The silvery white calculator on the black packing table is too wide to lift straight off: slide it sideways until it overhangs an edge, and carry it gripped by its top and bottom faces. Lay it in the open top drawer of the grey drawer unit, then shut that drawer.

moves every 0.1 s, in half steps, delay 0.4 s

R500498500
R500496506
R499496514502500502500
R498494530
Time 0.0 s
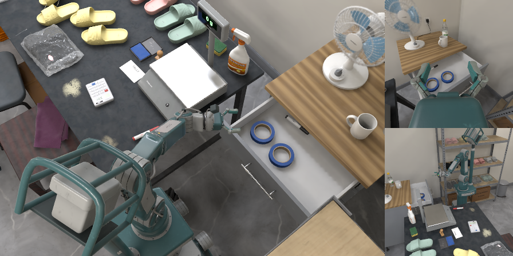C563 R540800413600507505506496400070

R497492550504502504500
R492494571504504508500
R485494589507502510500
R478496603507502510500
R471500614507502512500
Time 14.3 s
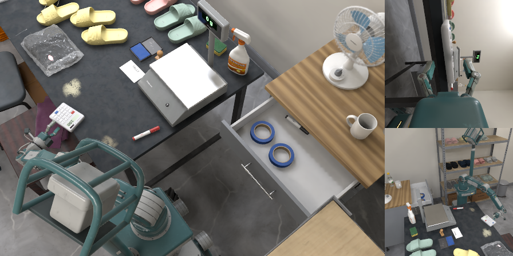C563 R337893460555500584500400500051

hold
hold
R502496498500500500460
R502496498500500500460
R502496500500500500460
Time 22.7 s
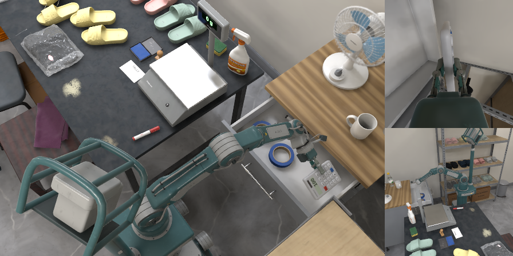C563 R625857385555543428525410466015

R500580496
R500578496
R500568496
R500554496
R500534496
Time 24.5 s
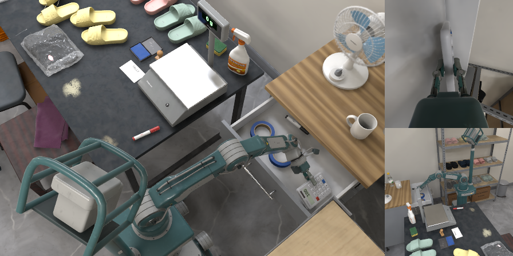C563 R625887384554542427525409466015

R498504500
R498508498
R498496498
hold
hold
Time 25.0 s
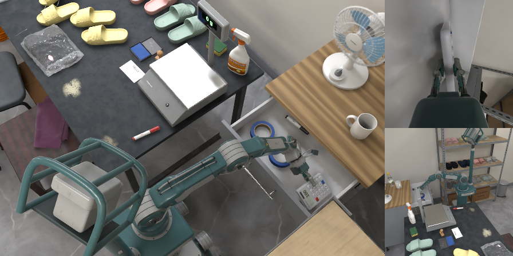C563 R626890384555542427525409467015

hold
hold
hold
R498496500500500500529
hold
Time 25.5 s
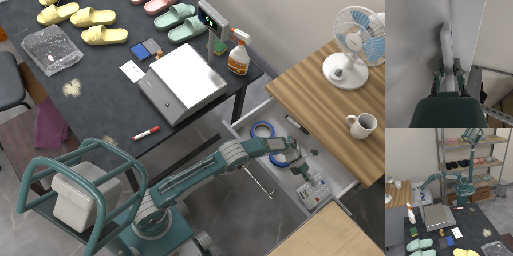C563 R626890384555542427525409466015

hold
hold
hold
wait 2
R498498502504500502500
R496500504506500506500
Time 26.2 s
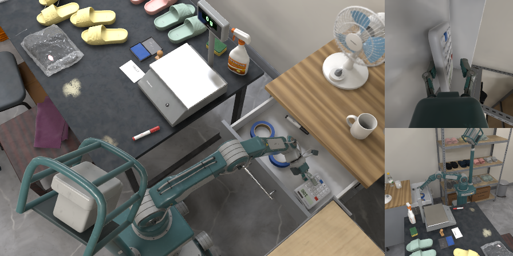C563 R625890384555542427525409466044

R494500504511500509500
R492502506513500509500
R492502506515502511500
R490504509515500511500
R489502513515500509500
R487500517513500509500
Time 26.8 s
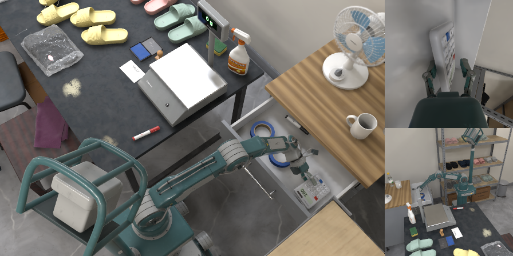C563 R625890385552549430529413461044

R483498521511500509500
R481498521510500507500
R483498519508500506500
R489498513506500504500
hold
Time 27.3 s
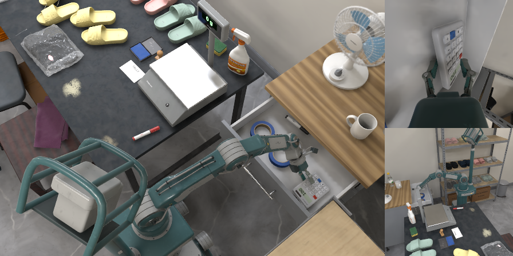C563 R622892389547562437537421451044

hold
hold
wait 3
R498496498
hold
hold
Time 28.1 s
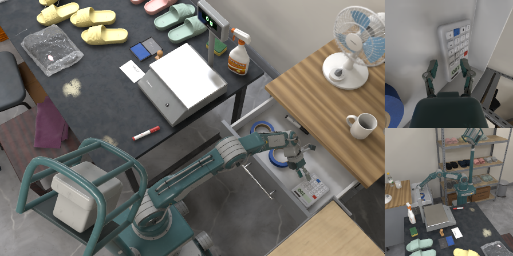C563 R620892392545567440540426446044

R498486500
R498472500
R496450502
R494432504
R492414504
R488408501502502502497
R477418491510508503500
R463438480518514505491
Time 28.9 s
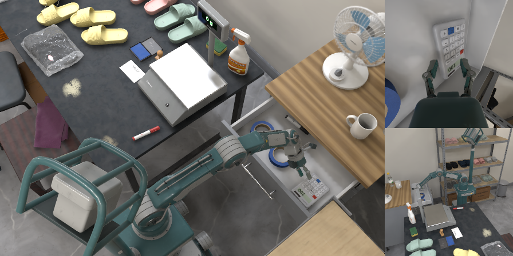C563 R619887392545567440540426447044

R444462465528522506500
R427482456537530508492
R417494455543536508500
R413500459545540507492
R414502463544544505500
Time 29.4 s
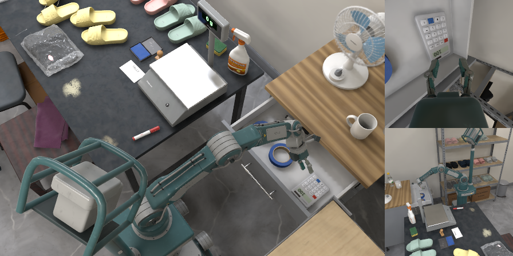C563 R614866391540572443538431439035

R418504469544548505493
R422504472542550504500
R426502476538550504494
R433502482536550504500
R441504483534552502500
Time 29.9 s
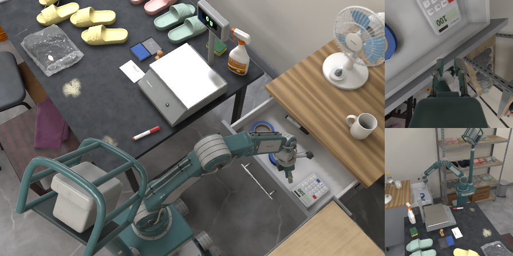C563 R593865380520591465515462409020

R447512485530550500500
R453522485526544500493
R461540484518532501500
R469558484512522501500
R477572487
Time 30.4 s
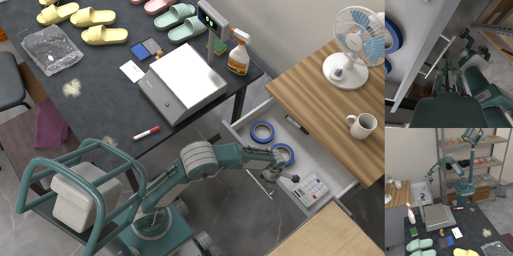C563 R574866375508599493470496405007

R485576491502504500500
R494568496
R498554500
R502534502
R502518504
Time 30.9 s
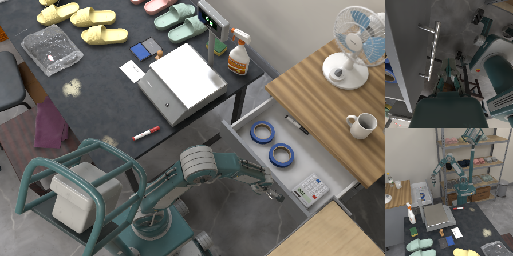C563 R565880371508599506446510417000

hold
R500498500
hold
hold
R502496502
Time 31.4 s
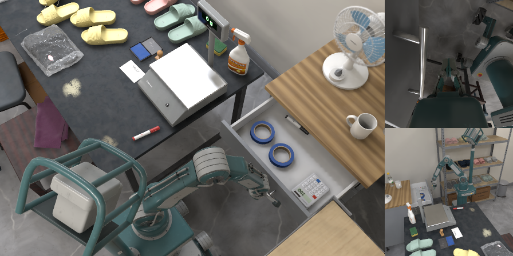C563 R565893371508599506445510417000

R506496506
R513496511502500498500
R519498517502500496500
R527498522502500496500
R536498528504500494500
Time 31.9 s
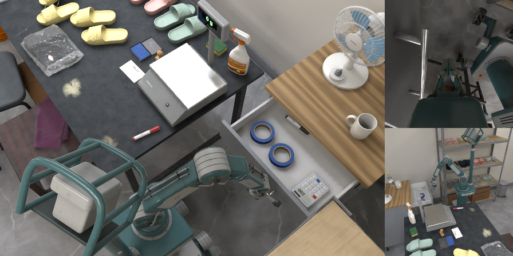C563 R565893371508599506445510417000

R546498535508500492500
R561498547509500487500
R569498552511500485500
R573498556513502483500
R573498558513502483500
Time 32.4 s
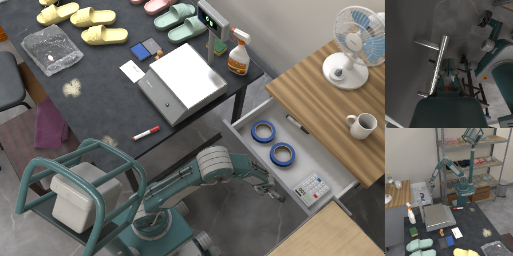C563 R572894377512599509446514417000

R573498558513502483500
R571498556513502483500
R571498556513502483500
R571498556515502483500
R571498556513502483500
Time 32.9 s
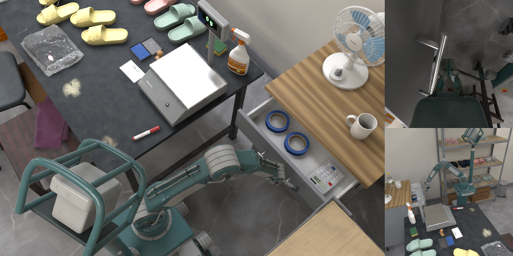C563 R592894391525595519448530420000

R569498552511502485500
R565498550511502487500
R557496543508502492500
R546494537506502494500
R536494528
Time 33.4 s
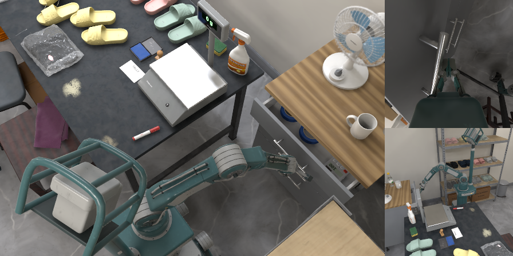C563 R612895406540587529452547426000

R525494519
R515494511
R508494506
R504494504
hold
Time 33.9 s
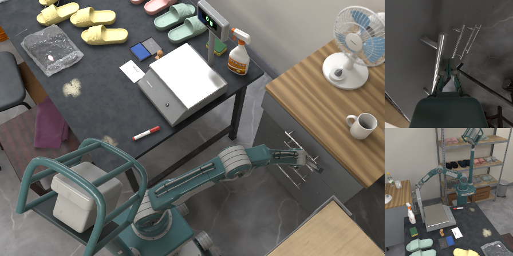C563 R625895417545583534454554429000

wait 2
R502494500
R504494504
R508494506
R508494506
R508494506
